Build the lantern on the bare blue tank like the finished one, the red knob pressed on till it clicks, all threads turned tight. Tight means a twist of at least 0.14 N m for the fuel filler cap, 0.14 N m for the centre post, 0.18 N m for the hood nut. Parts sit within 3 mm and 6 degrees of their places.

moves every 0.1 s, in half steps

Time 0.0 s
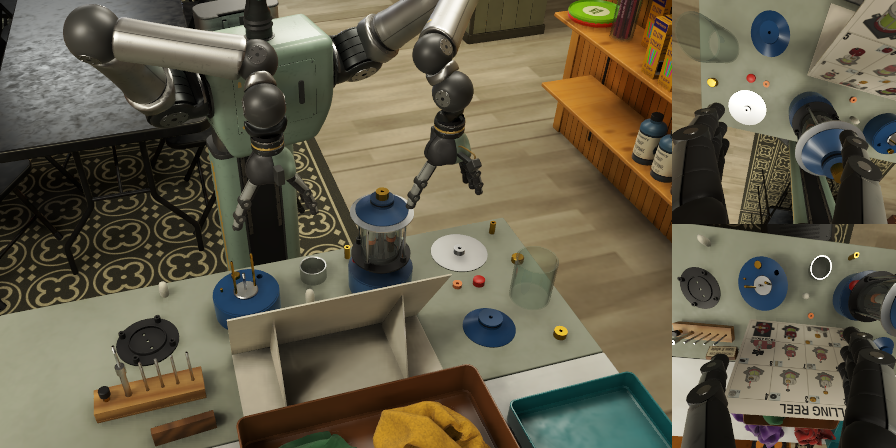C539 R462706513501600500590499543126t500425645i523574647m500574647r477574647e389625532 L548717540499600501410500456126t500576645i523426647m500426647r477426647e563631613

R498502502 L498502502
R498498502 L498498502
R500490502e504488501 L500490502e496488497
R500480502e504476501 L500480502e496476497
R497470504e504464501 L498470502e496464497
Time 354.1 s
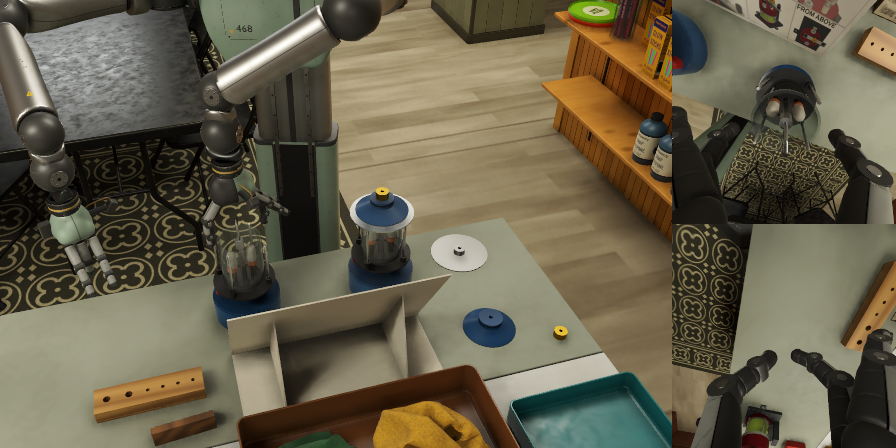C539 R362738511501600500560499420015t500483645i523596635m500516647r477603629e333632570 L441727526502600502417503444104t500562645i523398629m500440647r477399631e501616532

L502440498500508500500t500495500m500504500
L501450496500512498500t500491500m500507500
L498466491502520498500t500489500m500510500
L497480485502528498500t500491500m500511500
L496492479501536496500t500493500m500511500
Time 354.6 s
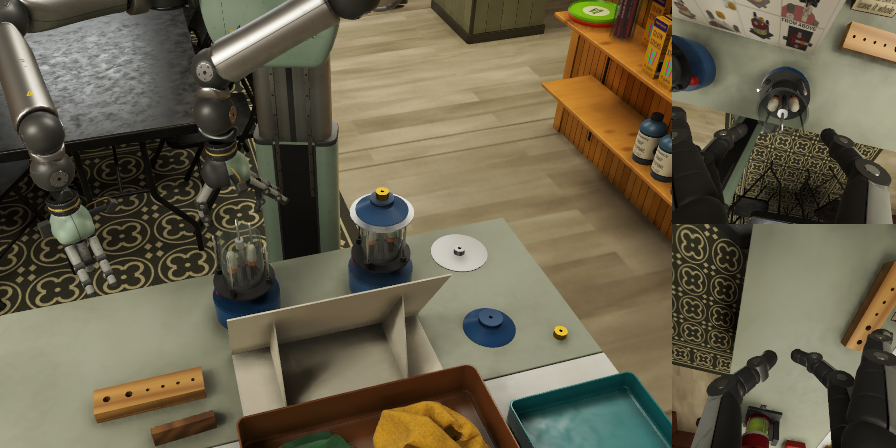C539 R362738511501600500560499420015t500483645i523596635m500516647r477603629e333632570 L441717523504600503408504461083t500552645i523397629m500451647r477400632e502607534

L496498477499544494500t500495500m500511500
L495506475499550494500t500495500m500512500
L493512472501552496500t500493500m500512500
L493518472501550496500t500492500m500512500
L495524475499544496500t500491500m500512500e471518503
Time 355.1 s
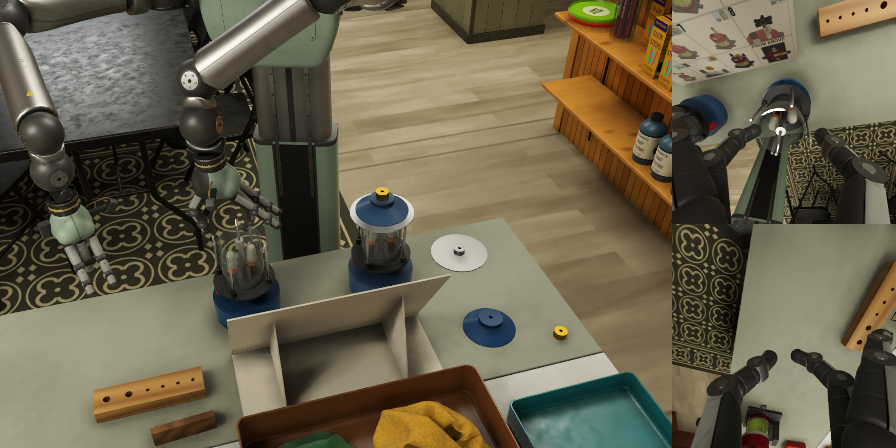C539 R361738511501600500560499420015t500483645i523596635m500516647r477603629e333632570 L439719516509600500400509501062t500545645i523397629m500466647r477400632e493606537

L497532483498534498500t500491500m500512500e483532495
L500538490498522500500t500491500m500512500e492540490
L501534494498512500500t500490500m500506500e496538491
L502528500t500488500m500506500e500532492
L502520502t500488500e499524494
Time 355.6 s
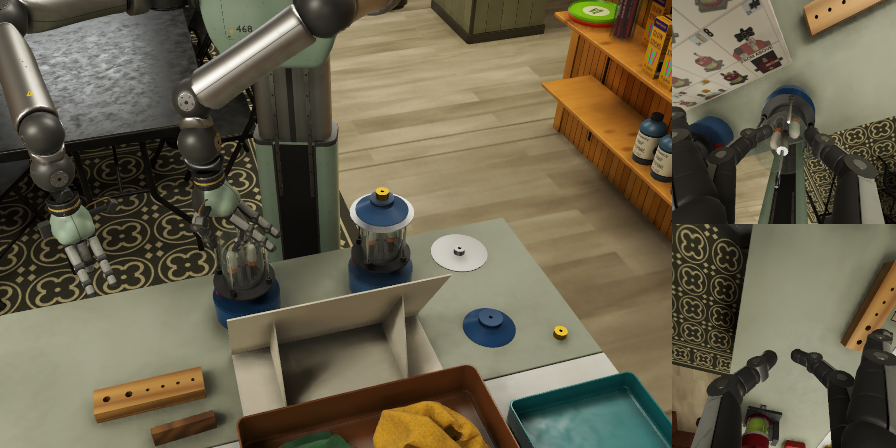C539 R362738511501600500560499420015t500483645i523596635m500516647r477603629e333632570 L438728513510599498403510520034t500531645i523397629m500480647r477400632e491615535

L504514503t500487500e499518496
L502510502t500497499m500505499
Lt500495498i500504504m500509497r500499499
Lt500498500i500500499m500499500r500497497
L504502503t500498500i500500499m500499500
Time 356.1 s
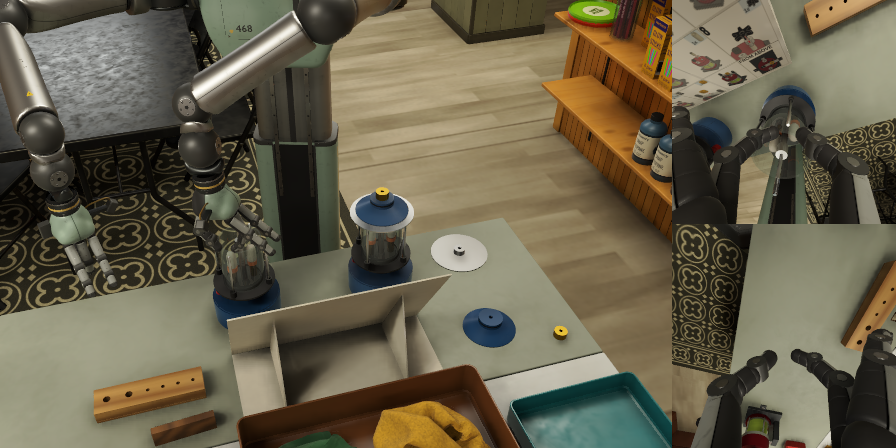C539 R362738511501600500560499420015t500483645i523596635m500516647r477603629e333632570 L438729513510599498403510520019t500523644i523399631m500487645r477401633e491618534

Lt500496499i500501501m500503499r500498498
Lt500499500i500498499m500498500r500496497
Lm500500501
Lt500499501m500496502
Lm500497501
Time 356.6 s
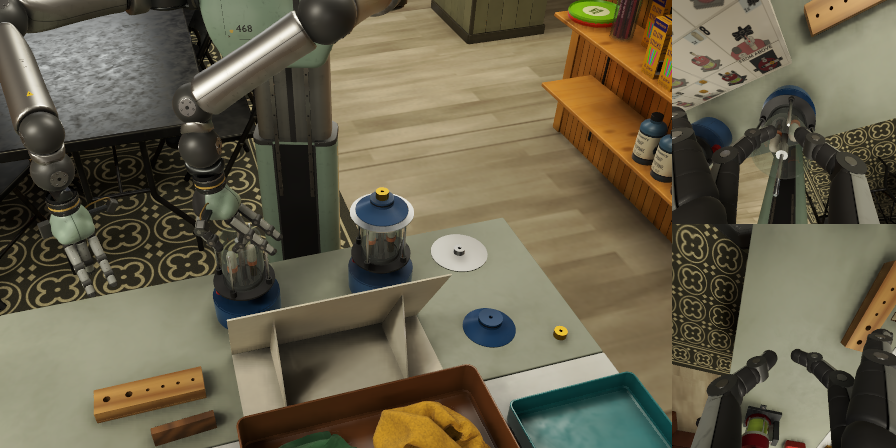C539 R362738511501600500560499420015t500483645i523596635m500516647r477603629e333632570 L438730513510599498402510520020t500520645i523397629m500483647r477398629e491618534

hold
L502502502
L500512502
L499524504
L499536504e494530497
L500542502e499544494
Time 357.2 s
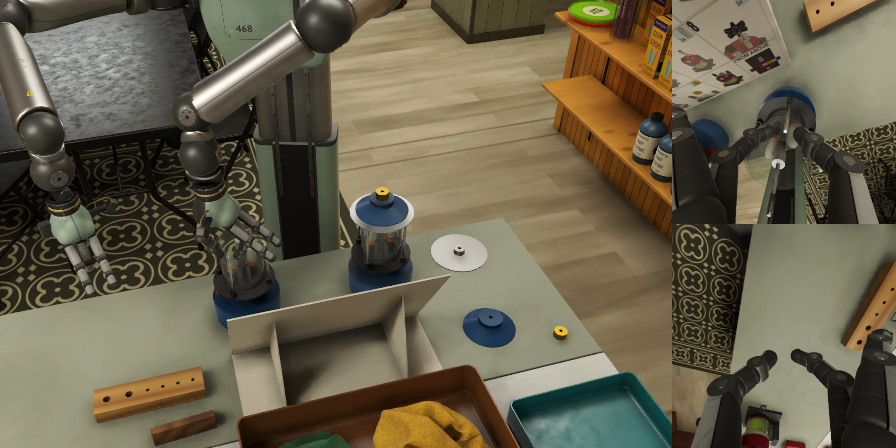C539 R362738511501600500560499420015t500483645i523596635m500516647r477603629e333632569 L437735513510599498403510520020t500520645i523397629m500482647r477398629e490622534

L502532502e499536496
L504518503
hold
L502502502
Lt500498500m500502500
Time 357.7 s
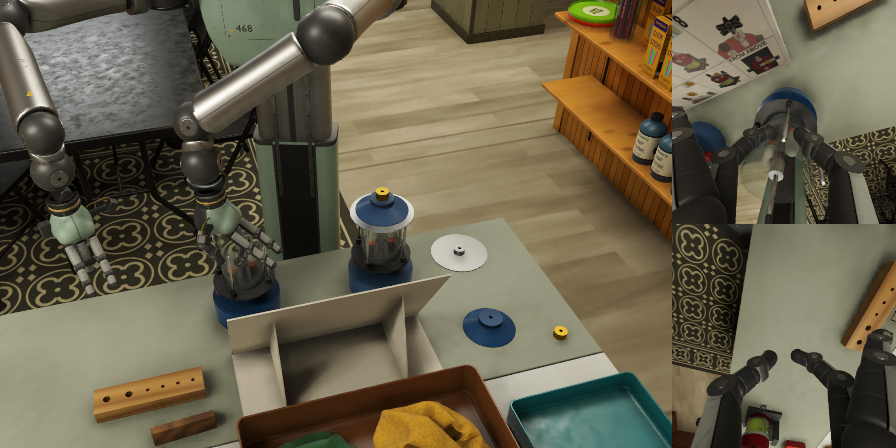C539 R362738511501600500560499420015t500483645i523596635m500516647r477603629e333632570 L437739513510599498403511520020t500520645i523397629m500482647r477398629e490627533

Lt500495500m500505500
Lt500495500
Lt500495500m500505500
Lt500495500m500506500
Lt500495500m500505500
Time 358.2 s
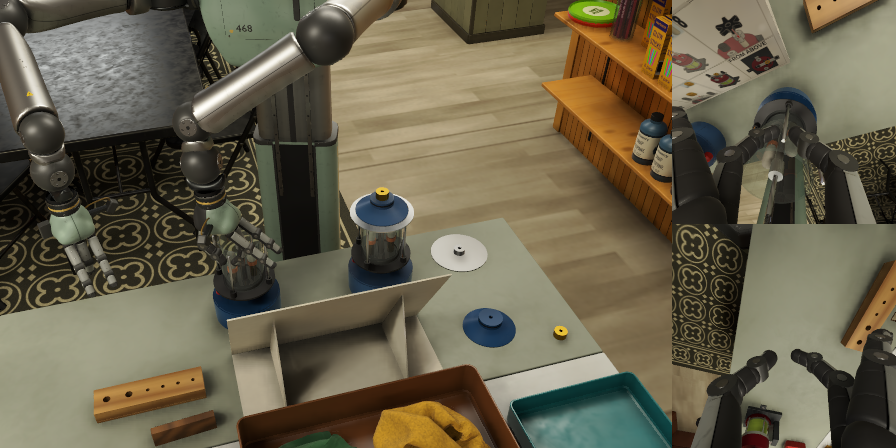C539 R362738511501600500560499420015t500483645i523596635m500516647r477603629e333632569 L437739513510599498403511520009t500514645i523397629m500488647r477398629e490627533

Lt500495500m500506500
Lt500495500m500506500
Lt500499499m500502499
Lt500497498i500502502m500506497r500503502
Li500504503r500505504
Lt500495498i500505504m500507497r500506505
